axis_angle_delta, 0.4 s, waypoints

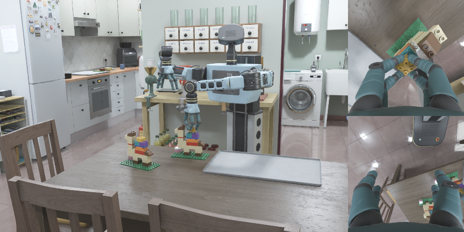R 292 -320 334, 0 0 -100, 0 100 0, 112, tips 19 -66 131, 19 66 131, -19 66 131, -19 -66 131. L 480 34 160, 0 0 -100, -37 -93 0, 4, tips 19 10 130, 19 -10 130, -19 -11 130, -19 11 130. Camera 1879 1183 609, -72 -66 -21, -67 74 -2

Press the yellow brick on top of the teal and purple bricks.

right position: 0.0 0.0 0.0; rotation: -0.98 0.18 -0.03 0.1; thumb: 0.0 0.0 0.0; index: 0.0 0.0 0.0; middle: 0.0 0.0 0.0; ring: 0.0 0.0 0.0
left position: 0.0 0.2 -0.2; gripper: 0.0; thumb: -0.1 -1.7 -0.8; index: 0.1 3.1 -2.0; middle: 0.1 2.9 -1.8; ring: 0.1 -2.9 -1.9
